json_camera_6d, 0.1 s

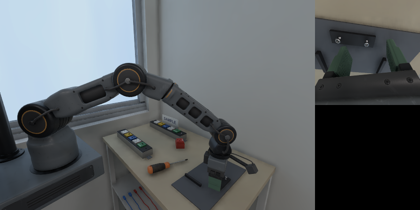R 216 269 533, 2 97 25, -53 22 -82, 68. Base. Camera 438, -2 -97 -26
{"arm": {"position": [0.216, 0.269, 0.533], "rotation": [0.851, 0.121, -0.511, -0.525, 0.224, -0.821], "gripper": 0.068}, "base": [0.000, 0.000, 0.000]}

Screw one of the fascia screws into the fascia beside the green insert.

{"arm": {"position": [0.216, 0.277, 0.536], "rotation": [0.851, 0.119, -0.511, -0.524, 0.225, -0.821], "gripper": 0.028}, "base": [0.000, 0.000, 0.000]}
